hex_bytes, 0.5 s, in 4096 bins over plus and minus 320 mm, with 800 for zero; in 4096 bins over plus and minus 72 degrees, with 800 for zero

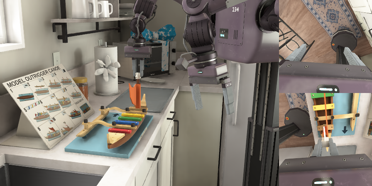R -6 257 1352, 0 100 0, -97 0 24, 19. L 206 254 834, 21 98 -5, -51 16 84, 110. Base. Camera 487, 0 25 97, 100 0 0

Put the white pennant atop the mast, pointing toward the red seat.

811800805800800800DC1800800800800800800000800800800
